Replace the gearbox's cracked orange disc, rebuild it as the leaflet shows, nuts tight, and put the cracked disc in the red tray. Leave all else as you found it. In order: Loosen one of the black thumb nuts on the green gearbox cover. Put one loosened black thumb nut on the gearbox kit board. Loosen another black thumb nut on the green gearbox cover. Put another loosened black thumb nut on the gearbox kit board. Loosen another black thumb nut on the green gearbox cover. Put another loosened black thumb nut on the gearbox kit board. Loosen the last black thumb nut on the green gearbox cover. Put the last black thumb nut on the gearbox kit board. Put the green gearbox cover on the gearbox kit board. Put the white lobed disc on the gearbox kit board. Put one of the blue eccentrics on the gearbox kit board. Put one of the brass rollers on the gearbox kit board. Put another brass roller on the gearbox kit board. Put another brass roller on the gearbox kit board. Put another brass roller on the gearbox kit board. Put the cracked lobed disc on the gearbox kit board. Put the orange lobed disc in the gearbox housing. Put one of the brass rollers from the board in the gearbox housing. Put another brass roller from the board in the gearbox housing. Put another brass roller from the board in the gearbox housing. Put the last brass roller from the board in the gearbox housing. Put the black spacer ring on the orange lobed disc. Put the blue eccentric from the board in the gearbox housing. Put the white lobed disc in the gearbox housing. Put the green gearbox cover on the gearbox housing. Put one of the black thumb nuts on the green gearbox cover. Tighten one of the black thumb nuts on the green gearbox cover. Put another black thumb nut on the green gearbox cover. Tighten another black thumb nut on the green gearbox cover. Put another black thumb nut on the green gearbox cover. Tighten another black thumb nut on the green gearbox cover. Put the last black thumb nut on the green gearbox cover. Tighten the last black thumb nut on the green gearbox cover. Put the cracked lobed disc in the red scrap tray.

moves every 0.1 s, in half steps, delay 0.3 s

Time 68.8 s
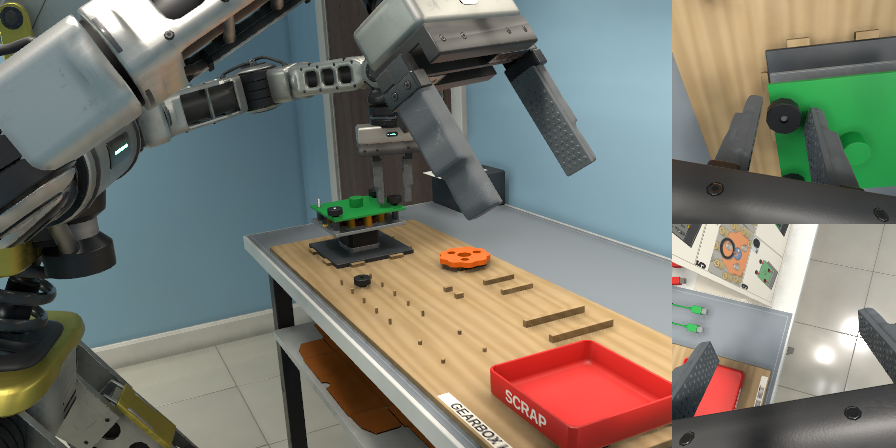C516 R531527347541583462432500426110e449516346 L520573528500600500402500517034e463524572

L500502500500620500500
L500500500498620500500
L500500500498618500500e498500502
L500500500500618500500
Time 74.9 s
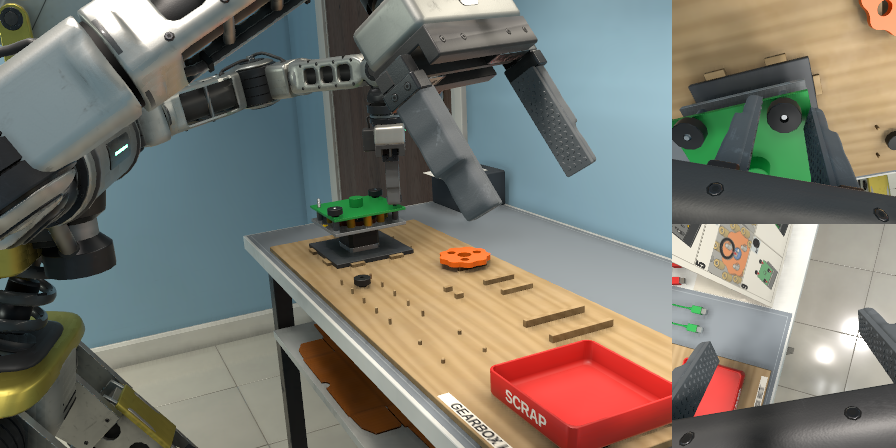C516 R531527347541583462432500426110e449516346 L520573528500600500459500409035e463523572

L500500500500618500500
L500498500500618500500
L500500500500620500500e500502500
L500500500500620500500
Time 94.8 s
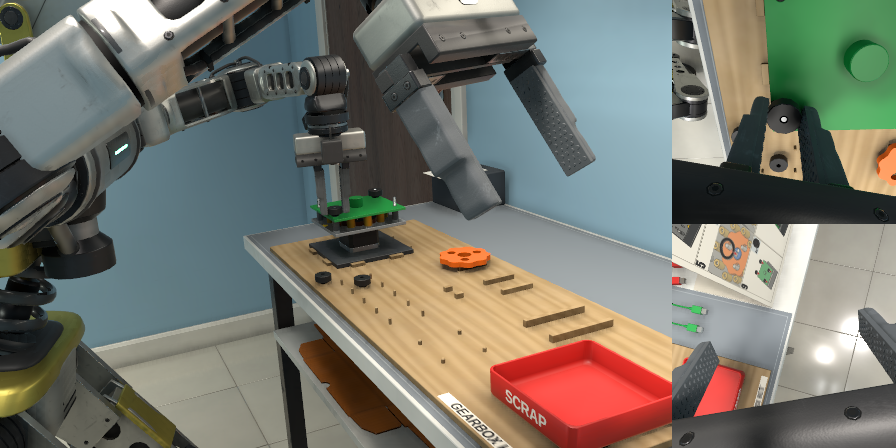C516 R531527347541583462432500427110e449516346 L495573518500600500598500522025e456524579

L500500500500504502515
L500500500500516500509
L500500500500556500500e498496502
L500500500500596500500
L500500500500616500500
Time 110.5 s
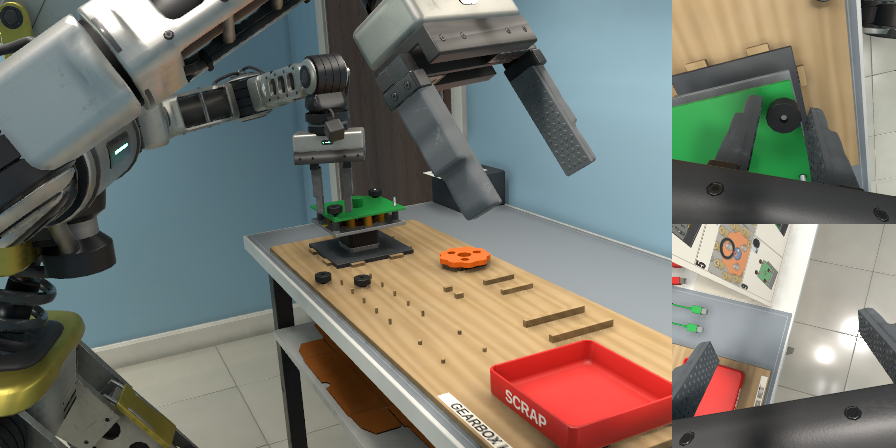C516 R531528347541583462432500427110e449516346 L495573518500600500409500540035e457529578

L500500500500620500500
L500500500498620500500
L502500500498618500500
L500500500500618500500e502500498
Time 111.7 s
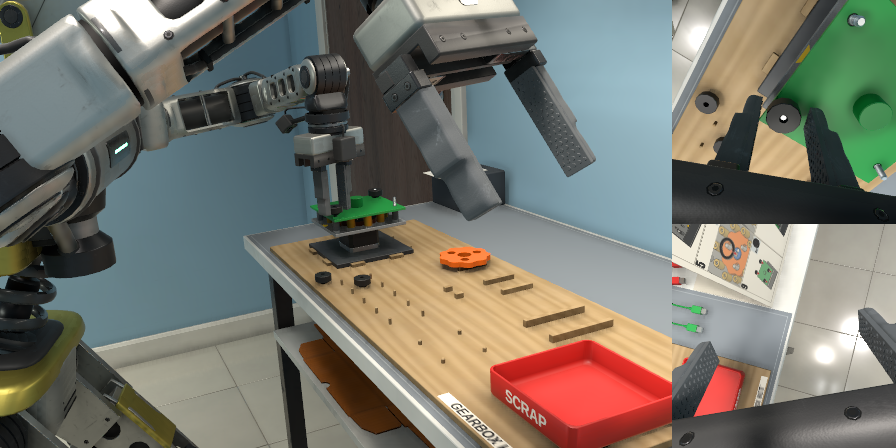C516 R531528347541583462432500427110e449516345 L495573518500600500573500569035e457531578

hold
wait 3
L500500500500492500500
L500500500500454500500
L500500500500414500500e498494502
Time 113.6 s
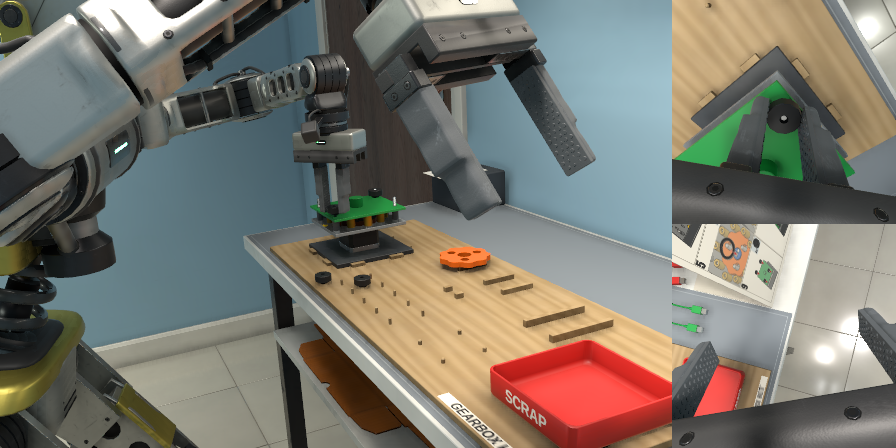C516 R531528347541583462432500426110e449516345 L495573518500600500402500522025e457529578

L500500502500388500500
L500500500500388500500e500490498
L500500500500388500500
L500500500500390500500
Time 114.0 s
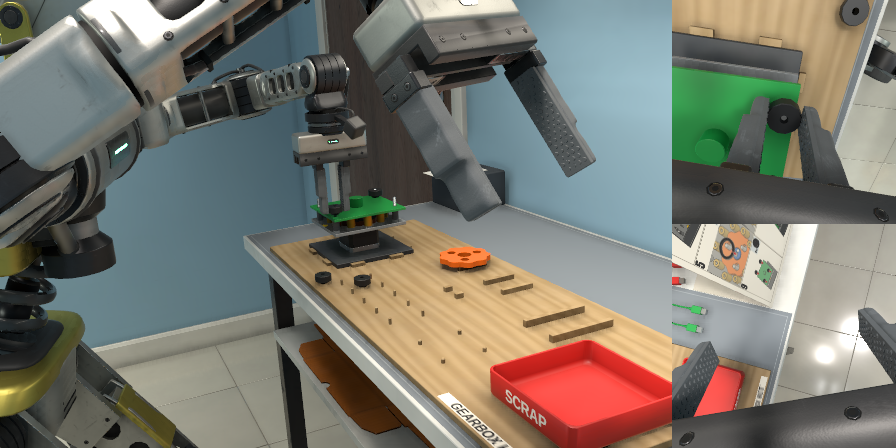C516 R531528347541583462432500427110e449516345 L495573518500600500418500443025e457528578

L500498500500390500500
L500496500500388500500e500490498
L500496500500388500500
L500498500500396500500
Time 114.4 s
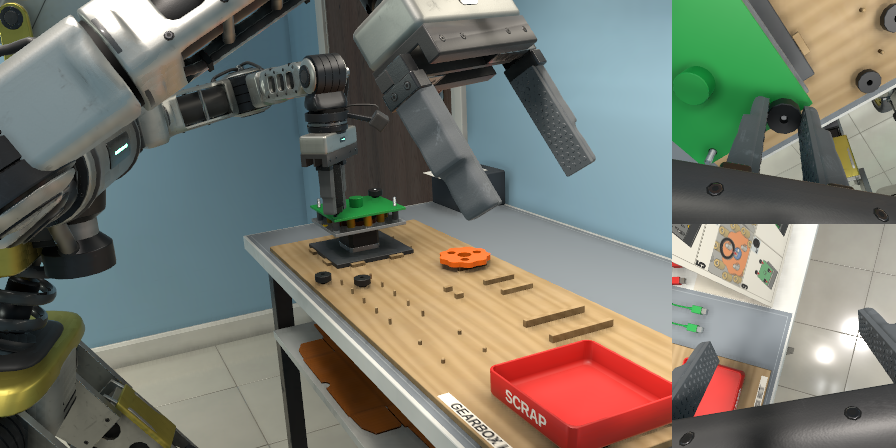C516 R531527347541583462432500426110e449516346 L495573518500600500485500401025e456527578

L500498500500434500500
hold
L500500500500496500500
L500500500
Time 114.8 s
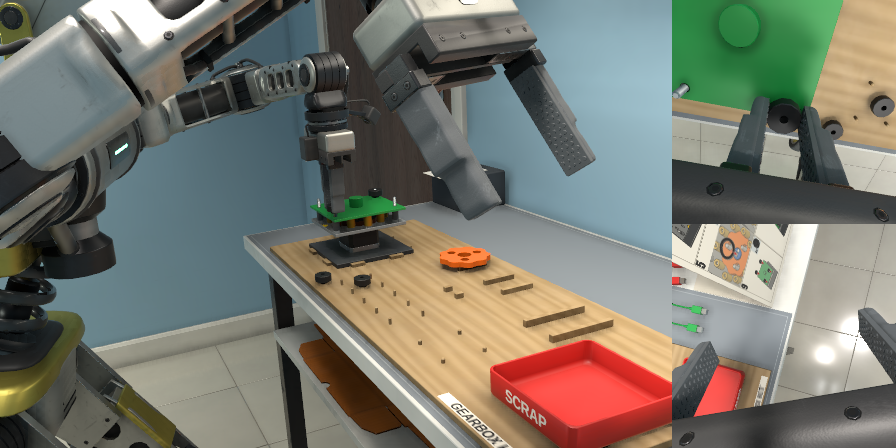C516 R531527347541583462432500426110e449516346 L495572518500600500551500414025e456525578

hold
L500498500
L500484500
L500468500500502500500
L502456492500510500500
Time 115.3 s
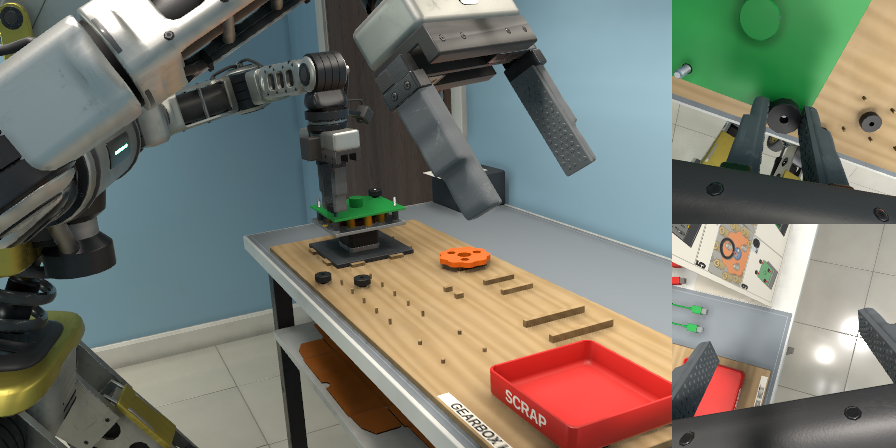C516 R531528347541583462432500426110e449516346 L495572518500600500553500415025e456525578

L507456484500520500500
L509470470500536500500e521480477
L514490461500552502500
L516500451500562500500
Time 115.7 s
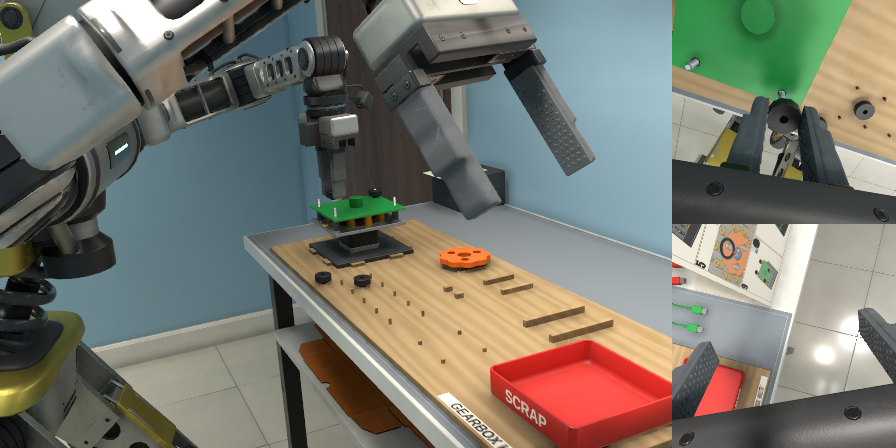C516 R531528347541583462432500427110e449516346 L496563516501600500544500410025e458522576

L518500447500566500500
L518500447500568500500
L518500447500570500500
L518500447498570500500e530500457
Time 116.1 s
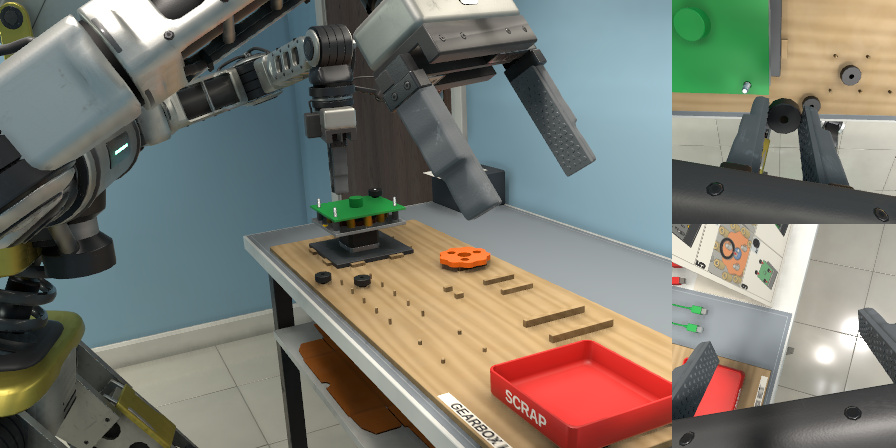C516 R531528347541583462432500427110e449516346 L499562505500600500499500400025e465521569

L518500445498570500500e528496455
L518500445500570498500
L518500447500570498500
L518502447500568500500
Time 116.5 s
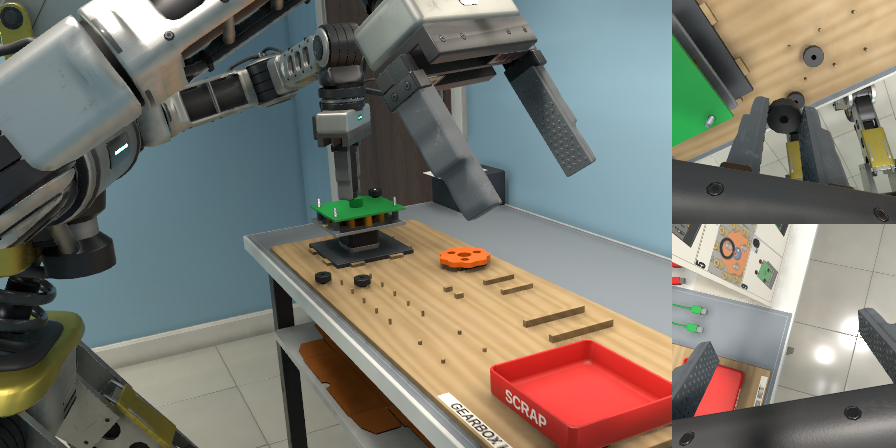C516 R531528347541583462432500427110e449516346 L503562495499600500455499411025e472521559

L518508449500566500500
L514538455500558500500
L512572464498546500500
L507598482498526500500e508548490
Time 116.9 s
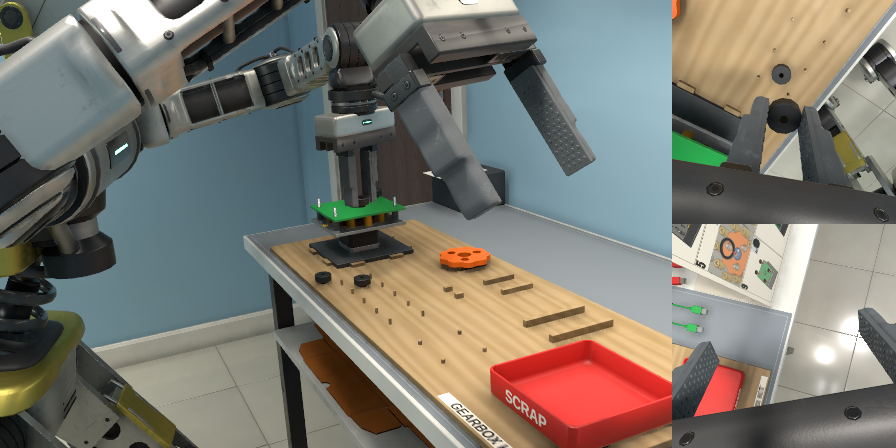C516 R531528347541583462432500427110e449516346 L507563484500600500417500444025e477522548

L502606494e502548504
L500592500e502540504
L500572500
L500548500
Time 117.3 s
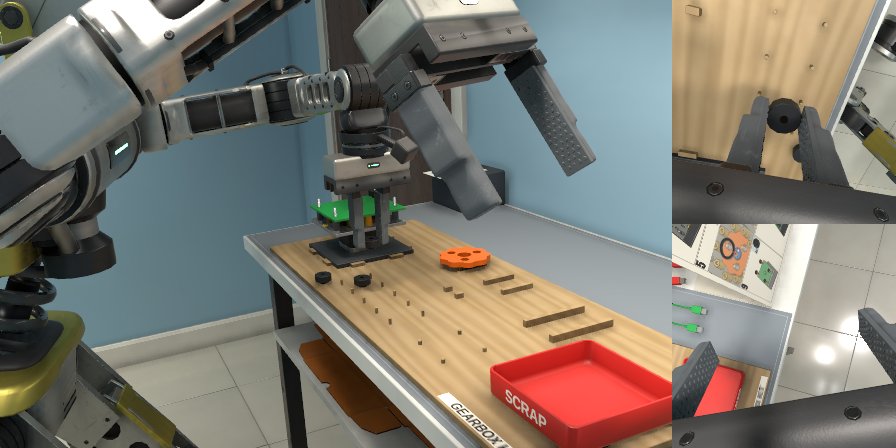C516 R531527347541583462432500426110e449516345 L508584479499600500407499463025e479531545

L500530500
L498514500
L500504500
hold
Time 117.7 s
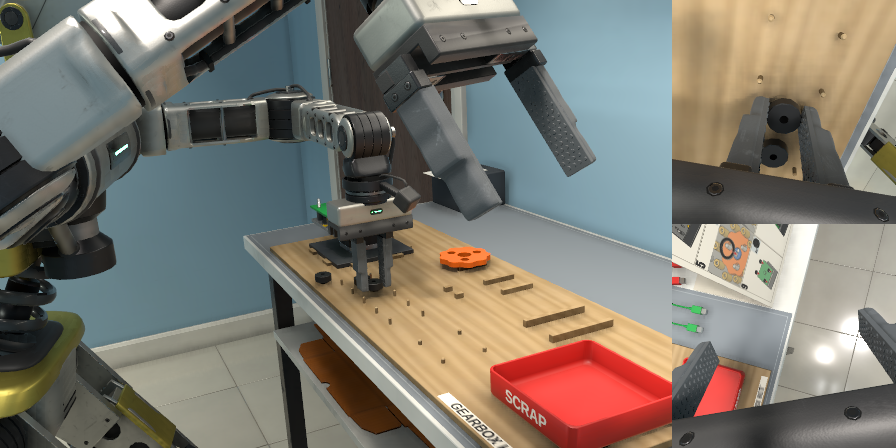C516 R531527347541583462432500427110e449516346 L508593479500600500407499463025e479537545

hold
L500500500500500500514
L500500500500500500509
hold
hold
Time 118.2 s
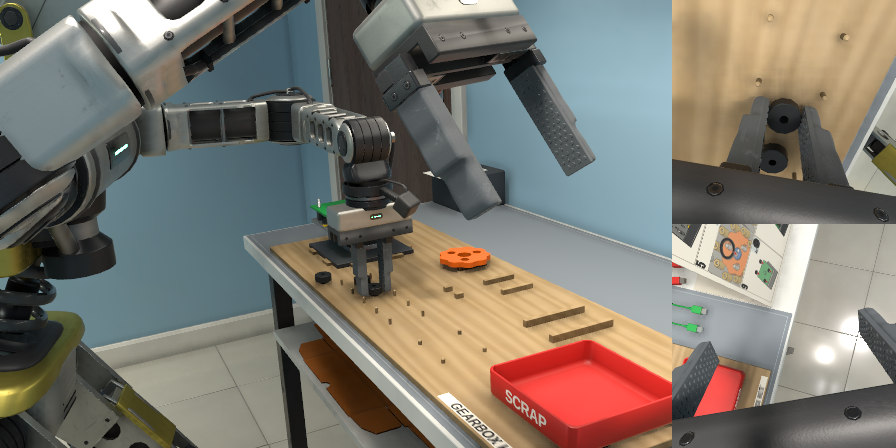C516 R531528347541583462432500426110e449516346 L508594479500600500407499463030e479537545

L500490500
L500470500
L500444500
L500422500
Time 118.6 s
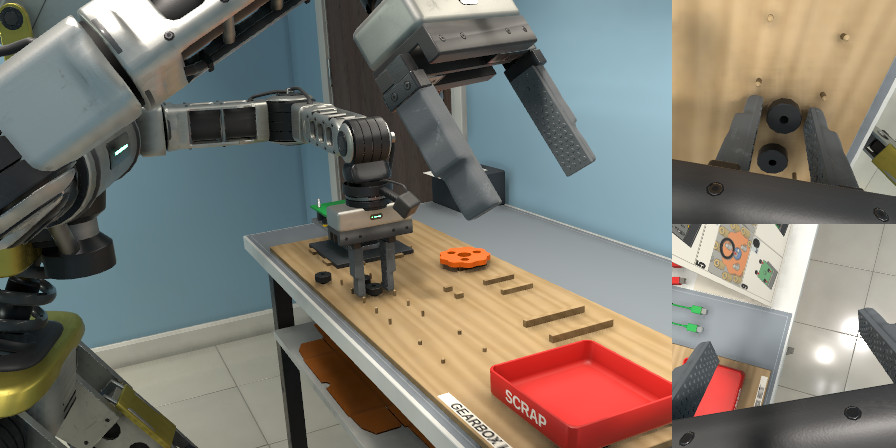C516 R531528347541583462432500427110e449516346 L508593479500600500407499463034e479537545

L500404504500502500500
L501392512500508500500
L502406536500522500500e487448521
L505436570500542500500e478468547
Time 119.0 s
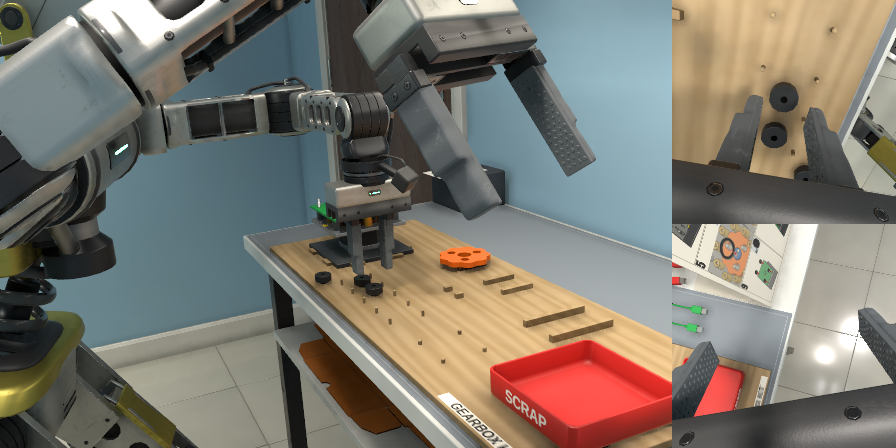C516 R531528347541583462432500427110e449516346 L508577479500600499407500463034e479529545

L506468598500556500500e469494569
L507488612500564500500e461506578
L507498616502570500500
L507502616502570500500
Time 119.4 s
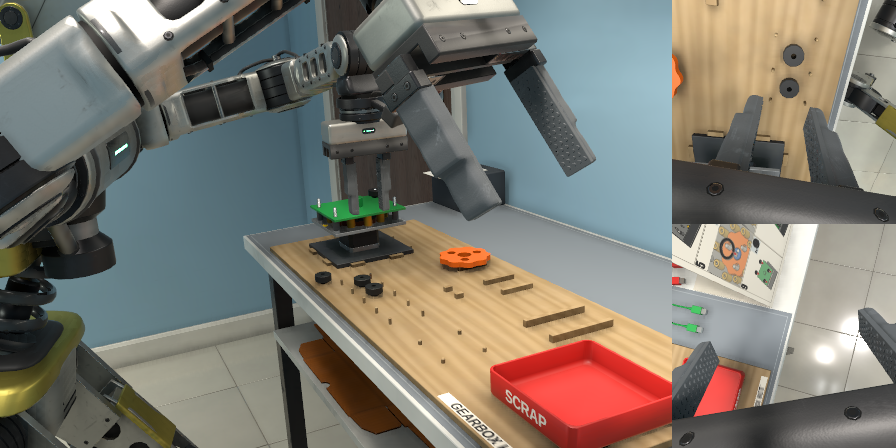C516 R531528347541583462432500426110e449516346 L509563492500600499401500490034e475523554

L507502614500570500500
L507500616500570500500
L507500614500568500500
L507500608500566500500
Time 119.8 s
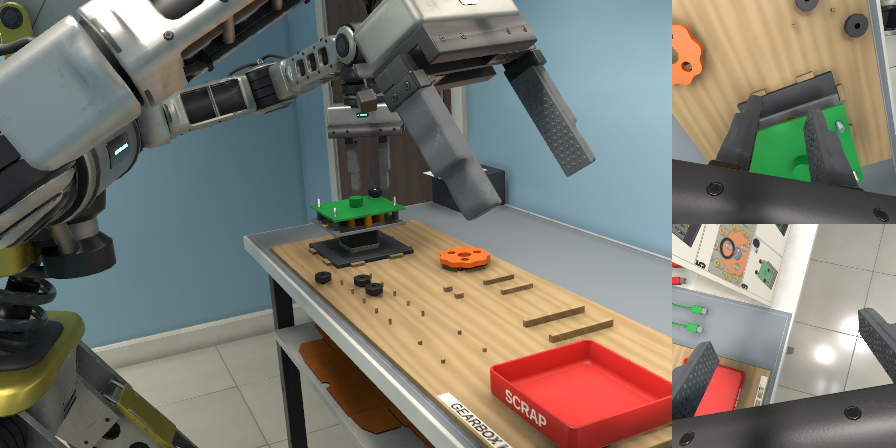C516 R531528347541583463432500426110e449516346 L511562514500600500406500534034e465526570

L506510594502558500500e463502532
L507524574502546500500
L504534546500530500500
L501538520500514500500
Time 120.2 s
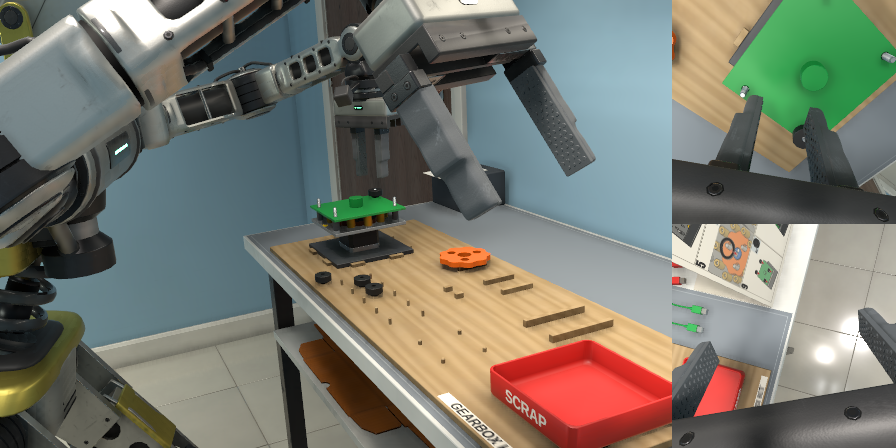C516 R531528347541583463432500426110e449516346 L512563540500600499436500577034e455528579

L500536504
L500534500
L500524500
L500512500
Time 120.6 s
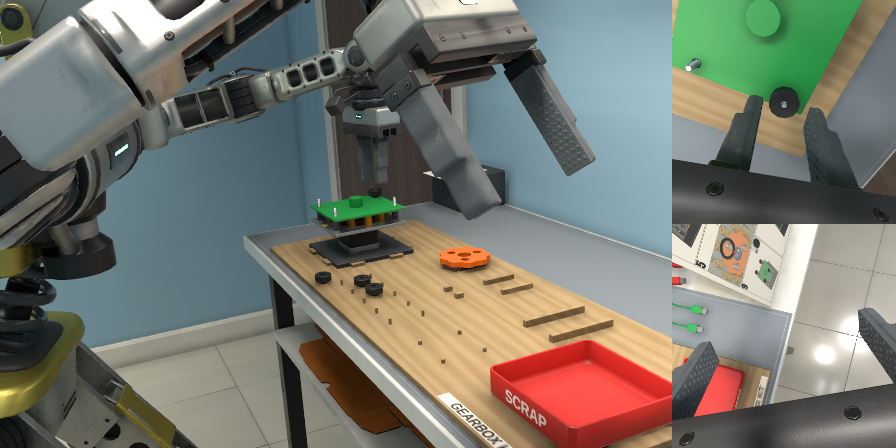C516 R531527347541583462432500426110e449516346 L513570546499600500448500585034e452531582

hold
hold
hold
L500498500500500500480
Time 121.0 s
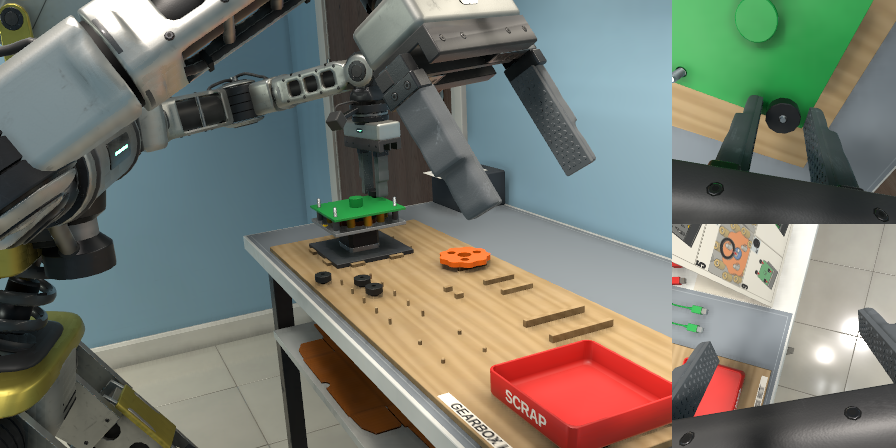C516 R531528347541583462432500426110e449516346 L513574546500600500447500585034e452532582

hold
hold
hold
L500500498500474500500
L500500500500426500500
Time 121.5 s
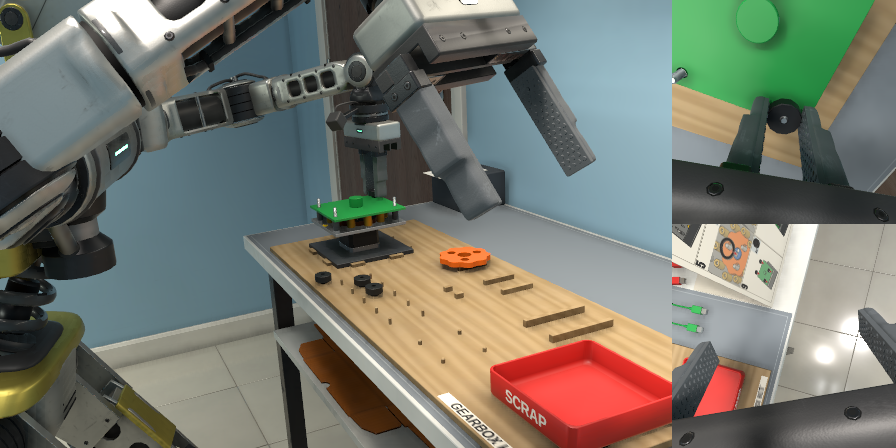C516 R531528347541583462432500426110e449516346 L513574546500600500447500585025e452532582

L500500500500392500500
L500500500500382500500e500496500
L500500500502380500500
L500500500502380500500
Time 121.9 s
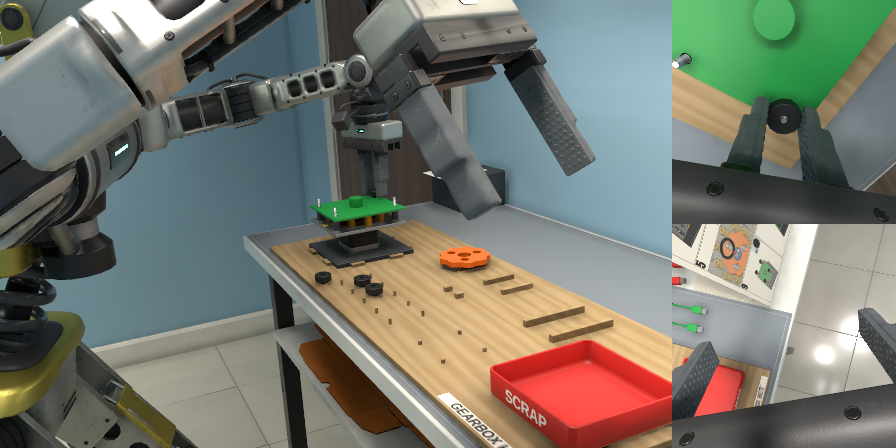C516 R531528347541583462432500426110e449516346 L513574546500600500415500553025e452533582

L500500500500380500500e502496498
L500500500500380500500
L500500500500378500500
L500500500500378500500
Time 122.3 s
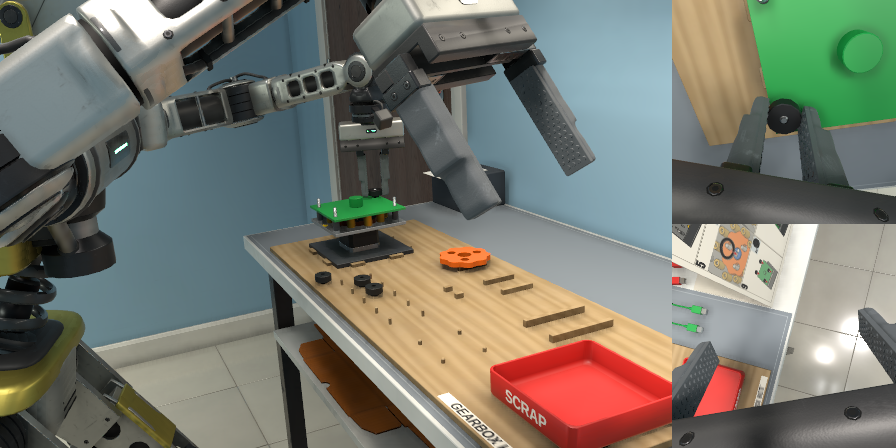C516 R531528347541583462432500427110e449516345 L513574546500600500402500479025e452532582

L500500500500380500500e502496498
L500500500500380500500
L500500500500380500500
L500500500500380500500
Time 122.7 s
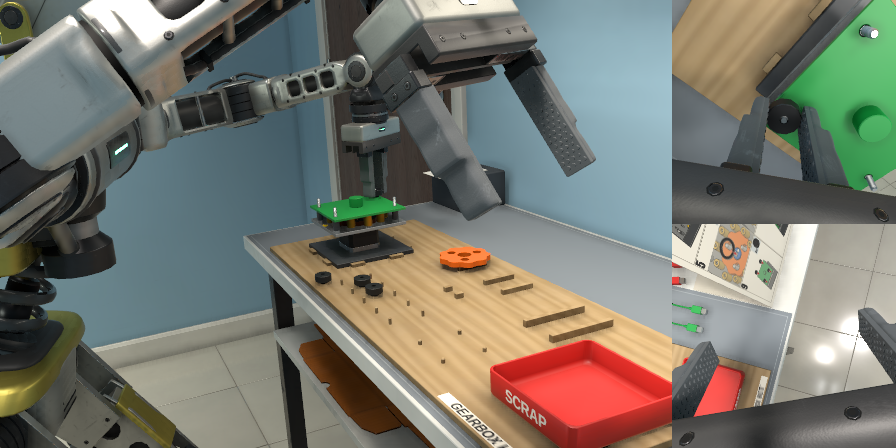C516 R531528347541583462432500426110e449516346 L513574546500600500465500406025e452532582

L500500500500380500500e500498500
L500500498500380500500
L500500498500380500500
L500500498500380500500e502496498
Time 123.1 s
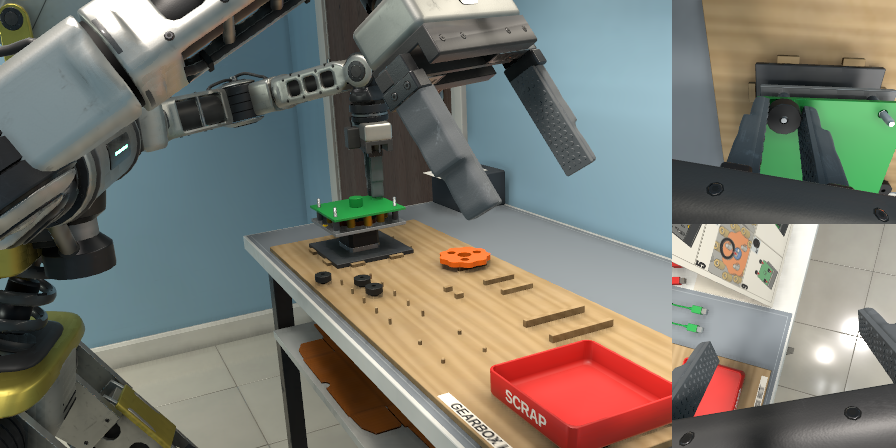C516 R531527347541583462432500426110e449516346 L513574546500600500550500413025e452532582

L500500498500380500500
L500500498500378500500
L500500498500378502500
L500500498500380502500e502494498
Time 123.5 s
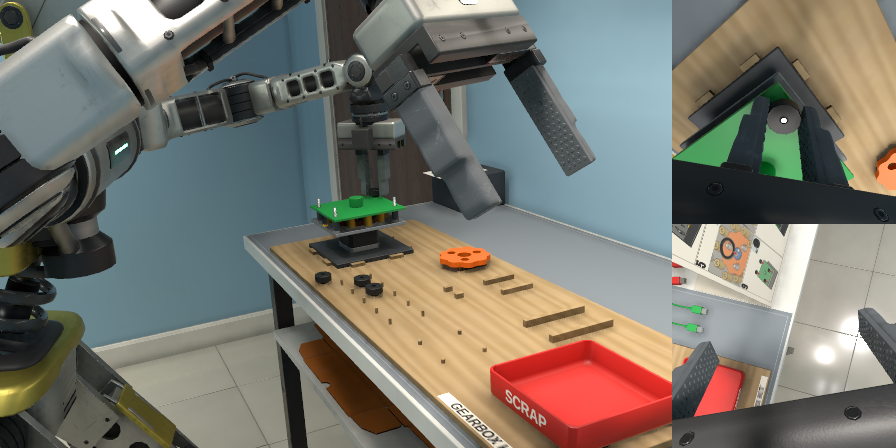C516 R531528347541583462432500427110e449516346 L513574546500600500599500484025e452531582

L500500498500408500500
L500500498500454500500
hold
L500500498500498500500
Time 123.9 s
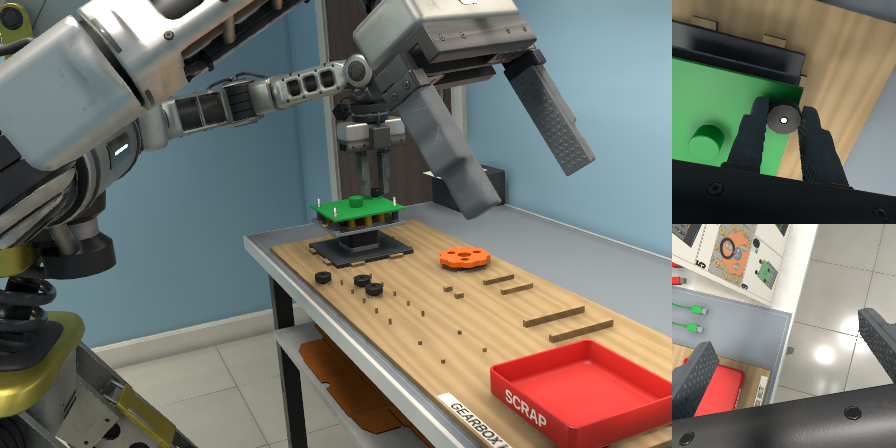C516 R531527347541583462432500426110e449516346 L513574546500600500583500556025e452531582

hold
hold
L500500498500506500515
L500500498500518500510
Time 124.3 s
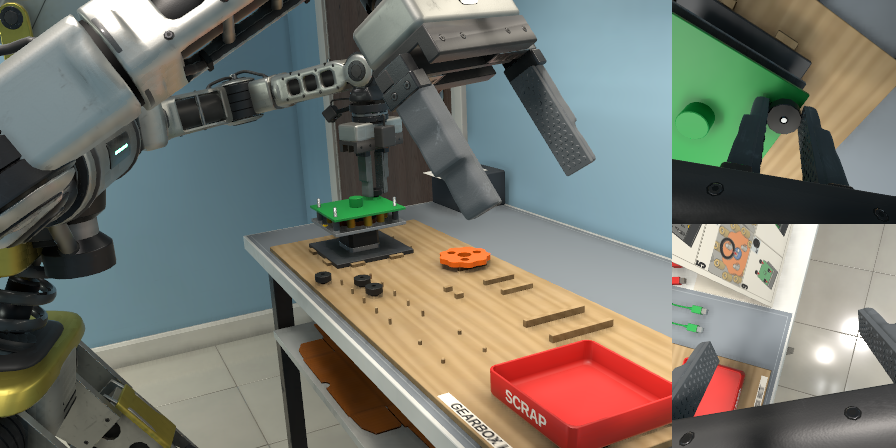C516 R531527347541583462432500426110e449516346 L513574546500600500575500566025e452531582

L500500500500556500500
L500500502500596500500
L500500502500616500500
L500500500500620500500e500498500
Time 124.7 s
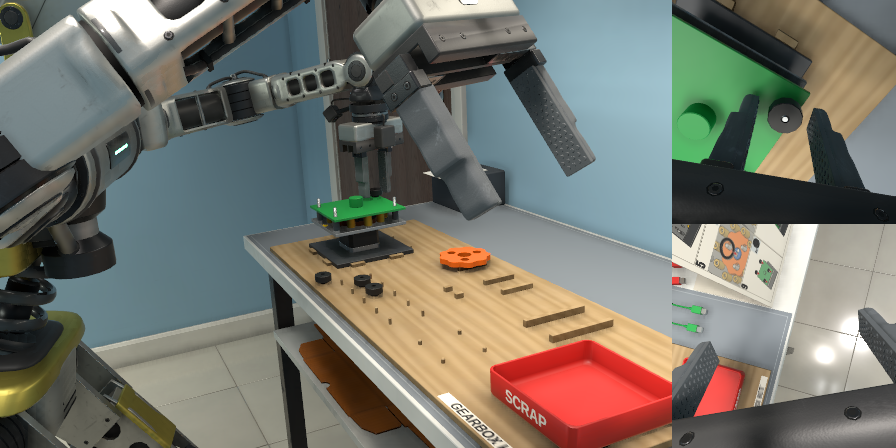C516 R531528347541583462432500427110e449516346 L513574546500600500586500550035e452531582

L500500500500620500500
L500500500500620500500
L500500500500620500500
L500500500500618500500e502498498
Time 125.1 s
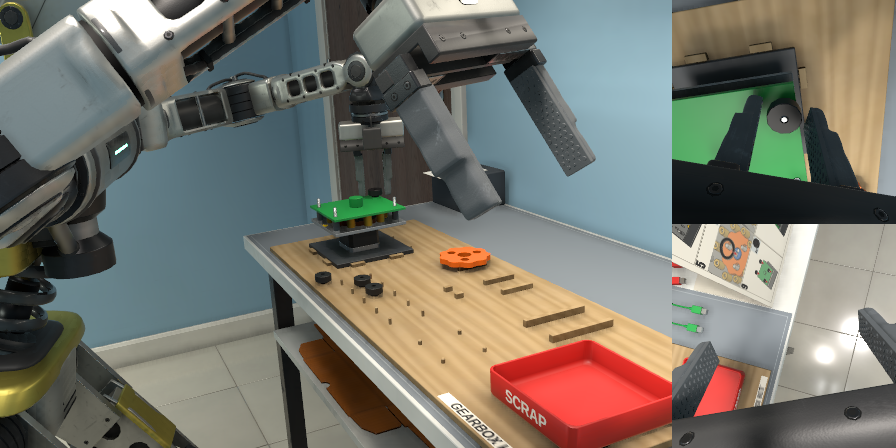C516 R531527347541583462432500426110e449516345 L513574546500600500597500477035e452531582

L500500500500618502500
L500500500500620502500
L500500500498620500500e500500500
L500500500498620500500
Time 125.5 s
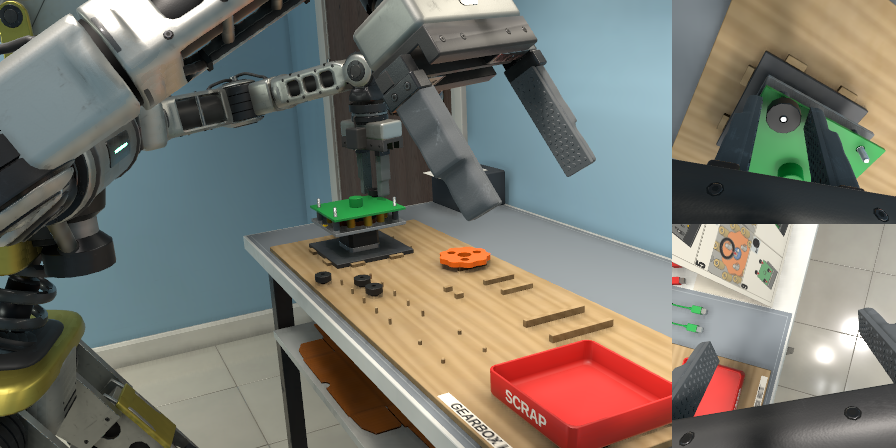C516 R531528347541583462432500427110e449516345 L513574546500600500535500406035e452532582

L500500500500620500500
L500500500500620500500e502498498
L500500500500618500500
L500500500500618498500
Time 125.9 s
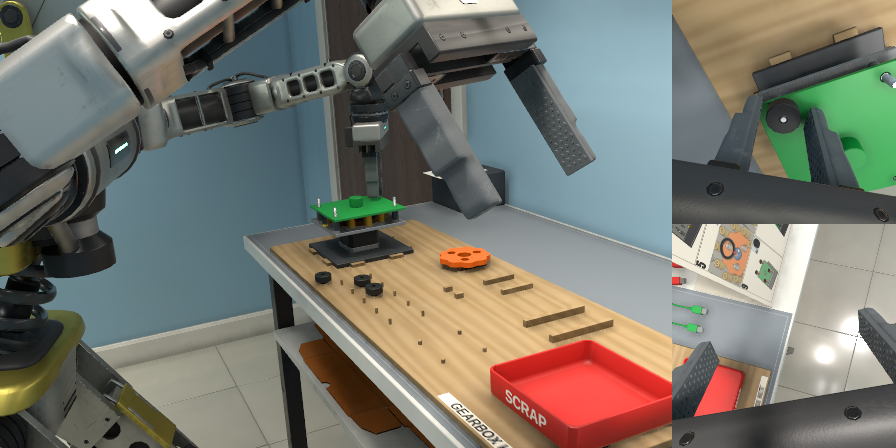C516 R531527347541583462432500426110e449516345 L513574546500600500450500414035e452532582

L500500500500620498500
L500500500500620500500e498498500
L500500500500620500500
L502500500500620500500
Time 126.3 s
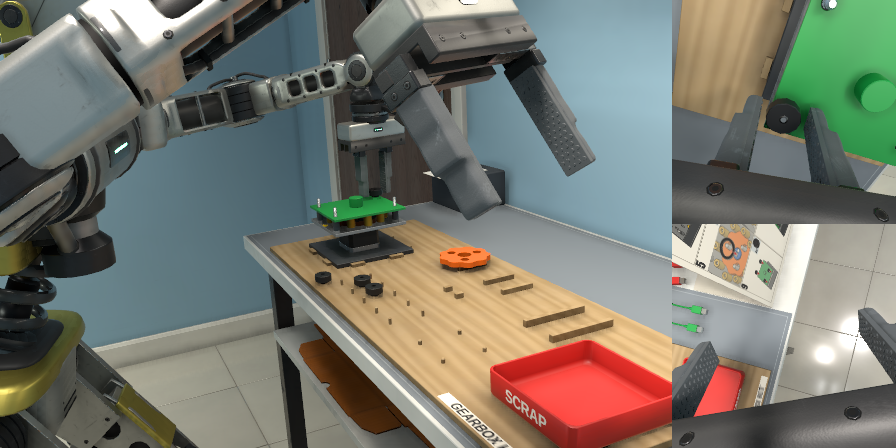C516 R531528347541583462432500426110e449516345 L513574546500600500401500483035e452532582

L500500500500620500500e500500500
L500500500500618500500
L500500500500618500500
L500500500500620500500e498496500
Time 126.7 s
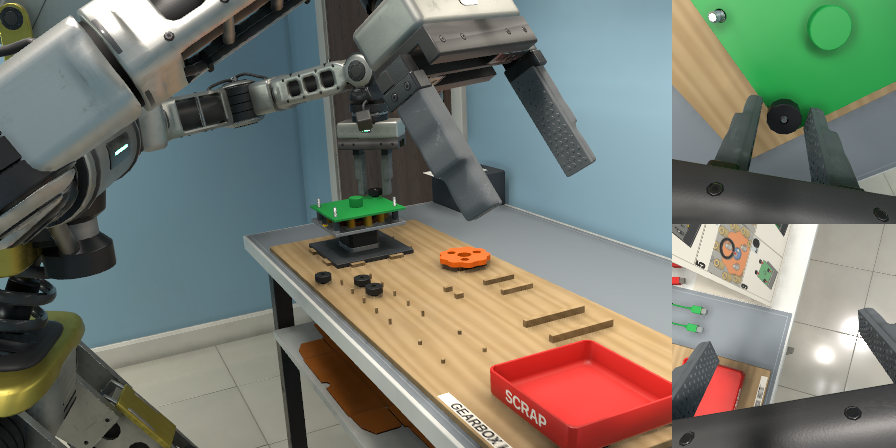C516 R531527347541583462432500426110e449516346 L513574546500600500425500566035e452532582

L500500500500620500500
L500498500500612500500
L500500500500570500500
L500500500500526500500
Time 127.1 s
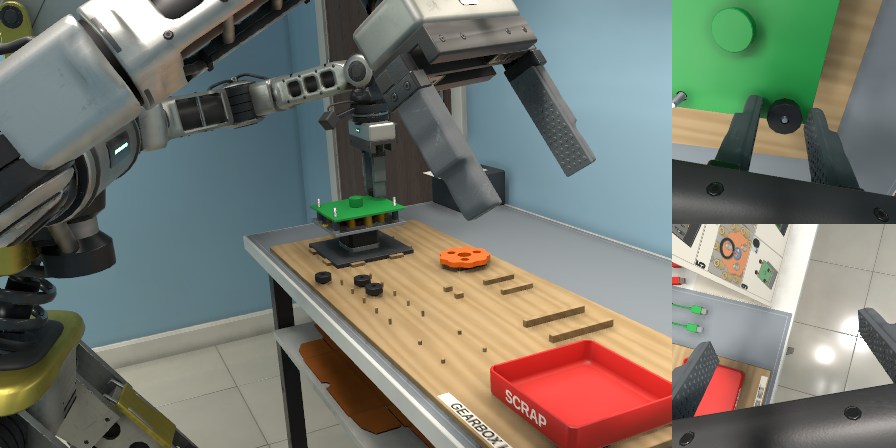C516 R531528347541583462432500427110e449516346 L513574546500600500502500600035e452532582

hold
hold
L500500500498500500480
hold
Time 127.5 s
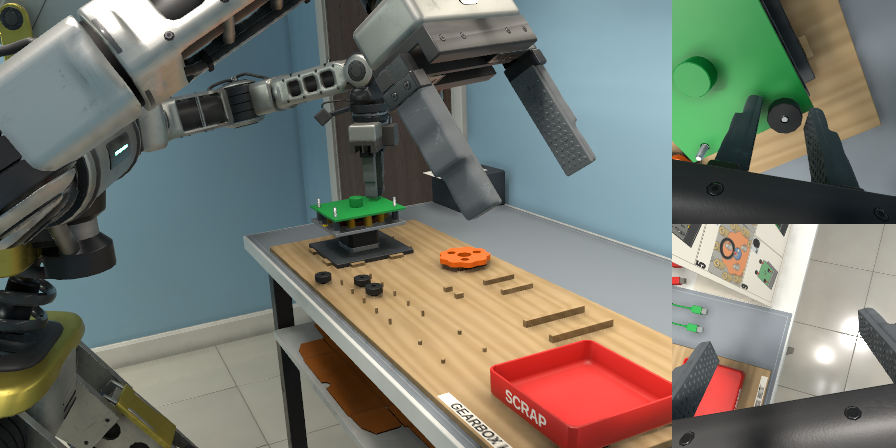C516 R531527347541583462432500426110e449516346 L513574546500600500533500594035e452532582

hold
hold
L500500500500492500500
L500500500500450500500
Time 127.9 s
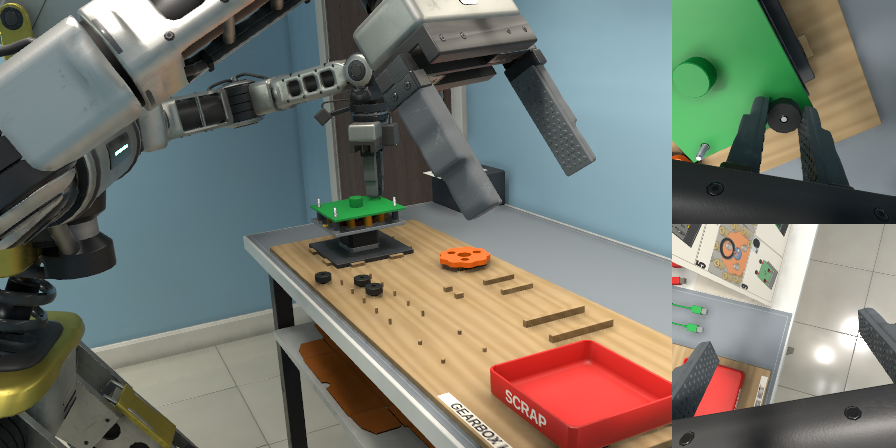C516 R531528347541583462432500426110e449516346 L513574546500600500533500594025e452532582

L500500500500406500500
L500500500500384500500e502494498
L500500500500380500500
L500500500500380500500
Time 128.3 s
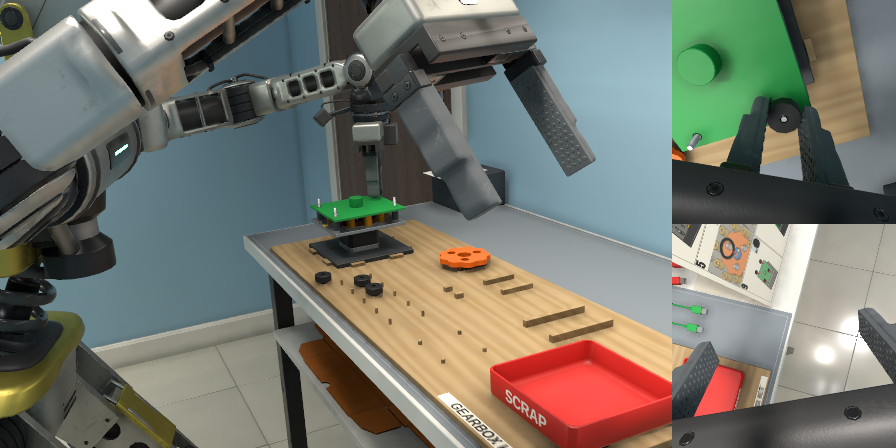C516 R531528347541583462432500426110e449516346 L513573546500600500499500600025e452533582

L500500500500380500500
L500500498500380500500e500498500
L500500498500380500500
L500500498500380502500
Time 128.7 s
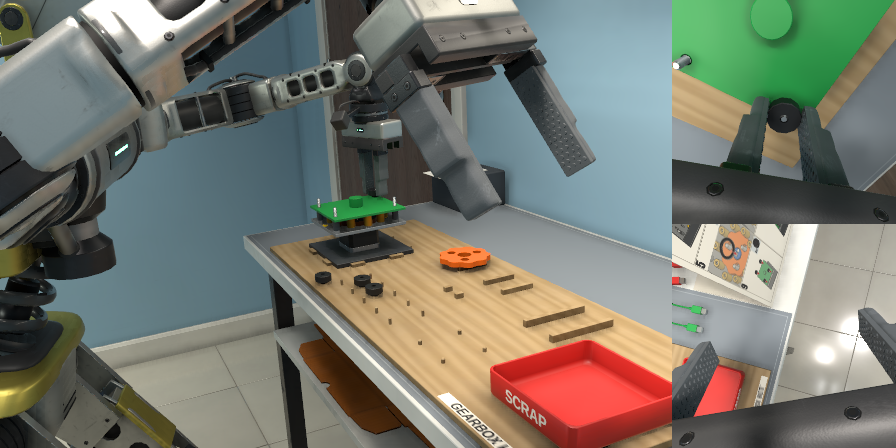C516 R531528347541583462432500427110e449516346 L513573546500600500422500563025e452532582

L500500500500378502500e502498498
L500500500500378500500
L500500500500380500500
L500500498500380502500e502498498
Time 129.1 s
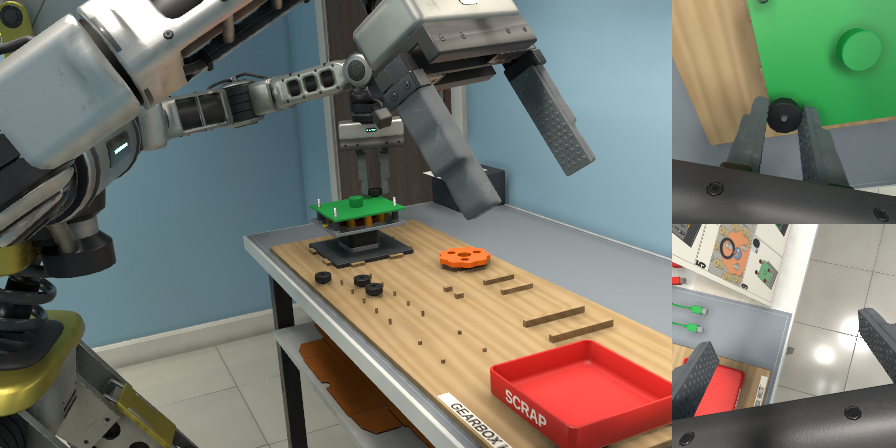C516 R531528347541583462432500426110e449516345 L513573546500600500405500468025e452532582

L500500498500380502500
L500500498500380500500
L500500500500380500500e500498500
L500500500500380500500
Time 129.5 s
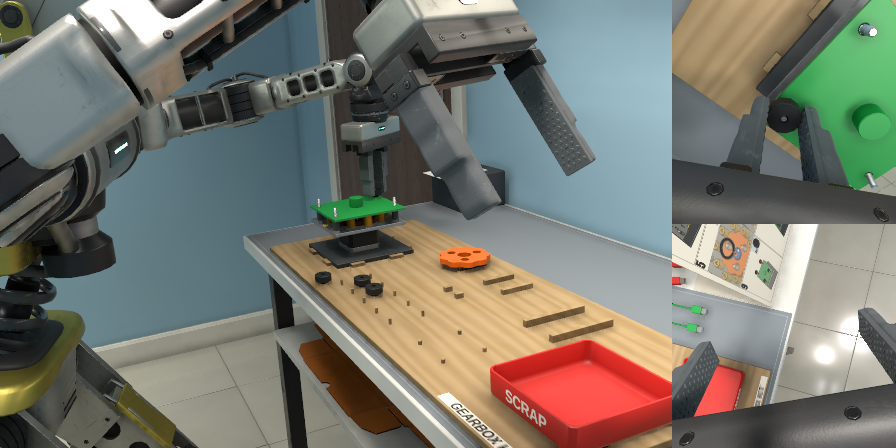C516 R531527347541583462432500426110e449516345 L513573546500600500454500411025e452532582

L500500500500380500500
L500500500500380500500e498496500
L500500500500378500500
L500500500500378500500
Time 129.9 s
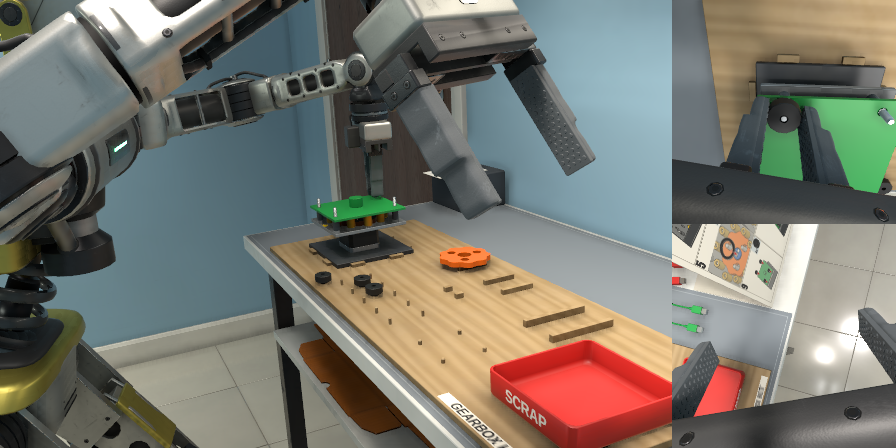C516 R531528347541583462432500427110e449516345 L513573546500600500539500408025e452532582

L500500500500380500500
L500500500500380500500
L500500500500380500500e500496500
L500500500500380500500
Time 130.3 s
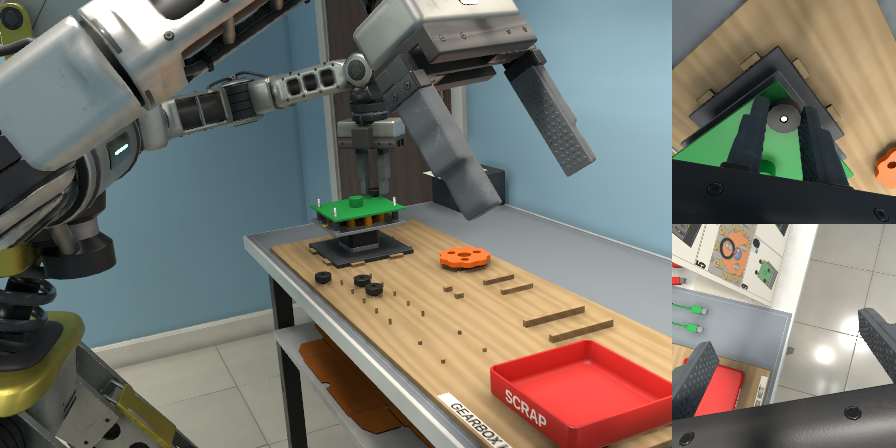C516 R531527347541583462432500426110e449516346 L513573546500600500596500473025e452531582

L500500500500388500500
L500500500500428502500
L500500500500472502500
hold
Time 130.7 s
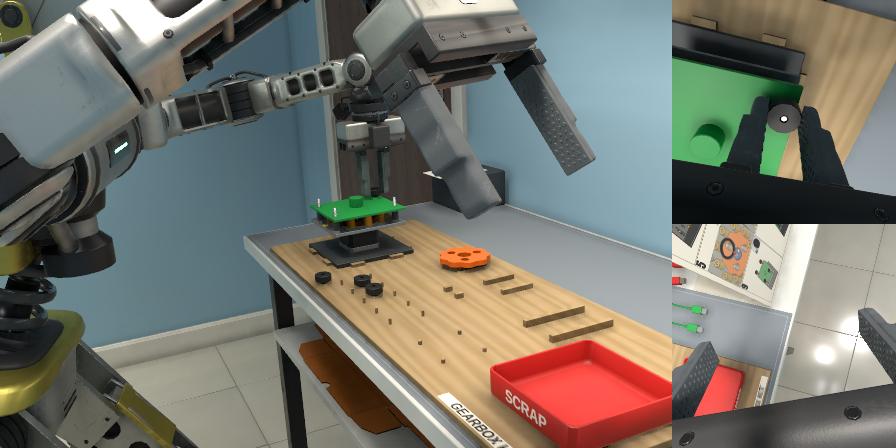C516 R531528347541583462432500427110e449516345 L513573546500600500583500555025e452531582

L500500500500500500500
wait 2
L500500500500506500515
L500500500500518500509
Re498500500 L500500500500556500500e500494500
